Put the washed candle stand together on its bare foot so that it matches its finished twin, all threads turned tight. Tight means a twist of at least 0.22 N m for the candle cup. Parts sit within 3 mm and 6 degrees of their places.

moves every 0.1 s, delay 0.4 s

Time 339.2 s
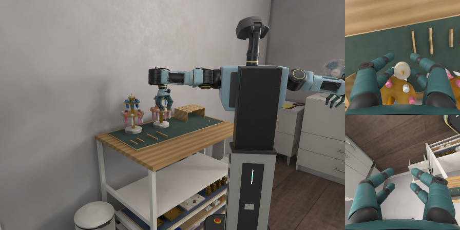C516 R768596648485591539407500463034t518475631i519525631m481525631r481475631e731554566 L487599659516597484423502437030t519523631i519477631m481475631r481525632e478542592

L489468546500446496500
Re501500500 L488481550497448497500m500508499e510502539
L487493550496450498500r500492498
L488500543495459499500
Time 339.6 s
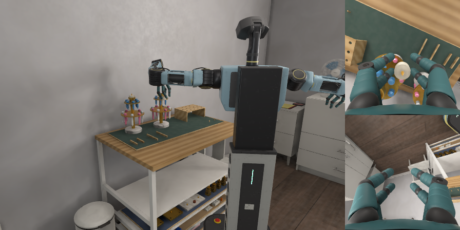C516 R768596648485591539407500463034t518475631i519525631m481525631r481475631e731554566 L487581670525597499469507405030t519523631i519477631m481475631r481525631e479543597

L490504533495469500500m500508498
L494504520497481501500m500509498
hold
Lr500491498
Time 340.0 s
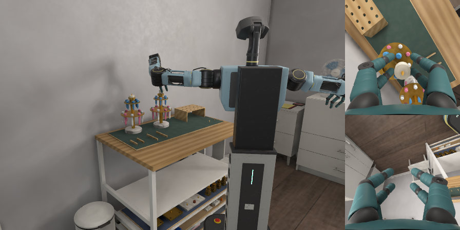C516 R768597649485591539407500463034t518475631i519525631m481525631r481475631e731554565 L483576687526596510529503404030t519523631i519477631m481475632r481525631e482543609

hold
Lm500510498
Lm500510497
L500501499
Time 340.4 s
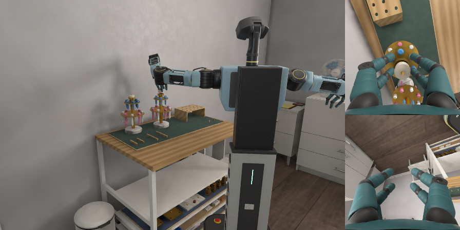C516 R768597648485591539407500463034t518475631i519525631m481525631r481475631e731554565 L481577692524597511544500410030t519523631i519477631m481475632r481525631e484543614

L500504499501500499500
L500507499m500510497r500490497
L500508499
L499508499500500499500
L499506499r500489497
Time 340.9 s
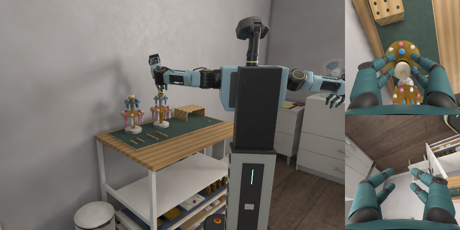C516 R768597648485591539407500463034t518475631i519525631m481525631r481475631e731554565 L481577692523597512544500410030t519523631i519477631m481476631r481525631e484544613

Lm500511497
hold
hold
hold
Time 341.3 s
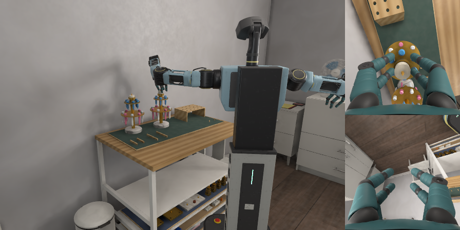C516 R768596648485591539407500463034t518475631i519525631m481525631r481475631e731554565 L481579692524596512544500410030t519523631i519477631m481476631r481525631e484544613

L500502499r500488497
L500503499501500500500
L500503499m500512497
hold
hold
